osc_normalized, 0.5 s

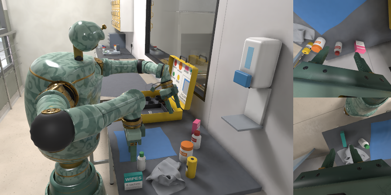R 360 -270 172, 1 0 -100, -26 97 0, 45. L 543 125 180, 36 -22 -91, 52 86 0, 80. Base. Camera 432 -914 663, -4 92 -38, 100 5 3

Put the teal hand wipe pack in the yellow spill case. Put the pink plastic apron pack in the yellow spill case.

[0.011, 0.005, -0.086, 0.000, 0.000, 0.000, 0.17, 0.232, 0.173, -0.103, 0.000, 0.000, 0.000, -0.45, 0.000, 0.002, 0.001]
